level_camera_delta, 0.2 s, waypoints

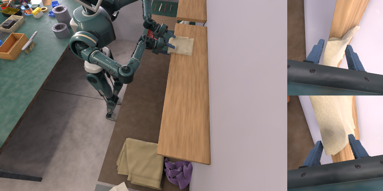R 189 779 859, 90 43 5, 43 -90 -7, 60. L 210 780 976, 85 44 -30, 44 -90 -8, 50. Base. Camera 1929, 0 85 53, 100 0 0

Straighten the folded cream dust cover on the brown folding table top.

R499498500500500500460 L499498501499500499468
